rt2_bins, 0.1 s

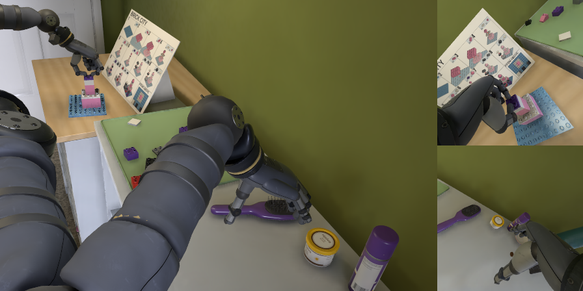R 368 -451 1051, 1 1 -100, 88 -48 0, 96, tips 15 -12 123, 21 106 124, 4 106 125, -13 107 122, -28 104 102. L 540 471 912, 2 0 -100, -89 45 -1, 3, tips 17 -34 104, 18 -60 107, 6 -43 74, -10 -40 66, -21 -39 60. Base. Camera -37 -701 1492, 62 56 -56, 71 -70 9

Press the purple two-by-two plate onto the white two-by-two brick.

0 128 128 128 128 128 128 0 128 128 128 128 128 128 128 128 128 128 128 128 128 128 128 128 128 131 128 128 128 244 128 129 129 128 128 128 128 128 128 128 128 128 128 128 128 128 128 128
